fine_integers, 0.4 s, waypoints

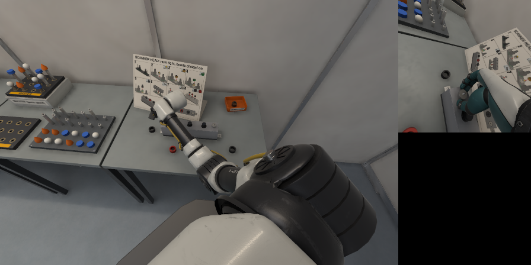R 570 -286 912, -1 -2 -100, 100 1 -1, 28, tips 15 26 124, 24 68 125, 6 68 125, -10 42 63, -22 39 57. Base. Head -41 53. Camera 48 -52 1539, 45 -40 -80, -66 -75 0
56967,-28631,91161,22089,22246,-237,2755,1516,2553,12447,2416,6778,12514,632,6838,12516,-1027,4155,6342,-2158,3925,5677,0,0,0,-7192,9207

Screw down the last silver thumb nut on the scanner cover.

56980,-28638,91192,11394,29296,-183,2798,1527,2527,12450,2416,6784,12512,631,6868,12514,-1026,4059,6534,-2081,3923,5997,-15,12,0,-7187,9204
